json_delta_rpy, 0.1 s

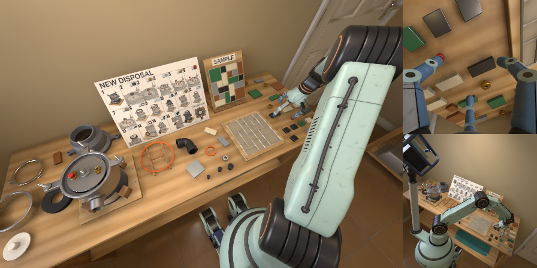R 358 -440 37, 15 10 -98, 80 57 18, 109, tips 0 -63 147, 54 31 147, -54 31 146. Base. Camera 42 180 637, 50 -23 -83, -42 -91 0

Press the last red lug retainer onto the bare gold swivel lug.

{"arm": {"position": {"x": 1.4, "y": 3.3, "z": 0.0}}}
